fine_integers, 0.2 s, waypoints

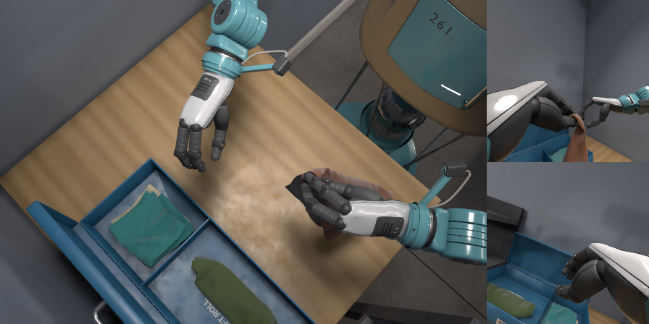R 575 -170 1132, 44 44 -79, 88 -3 47, 23, tips 15 28 124, 21 66 125, 4 66 125. L 502 -16 1188, 4 -90 -44, -81 23 -54, 0, tips 13 -40 125, 22 -50 126, 4 -50 126. Base. Camera 682 9 1773, -22 -20 -96, -69 72 1
57457,-17002,113160,19873,21689,10188,2284,1507,2789,12422,2090,6570,12489,420,6576,12509,50223,-1574,118840,10930,-20715,13146,0,1277,-4044,12484,2229,-5016,12566,393,-5030,12602,0,0,0

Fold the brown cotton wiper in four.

57442,-17290,112752,20067,21644,10085,3223,1517,2307,12426,2088,7028,12497,422,7139,12506,49978,-1793,119737,11170,-21607,12825,0,1662,-5933,11786,1971,-3690,12008,455,-4361,12240,3,-4,1
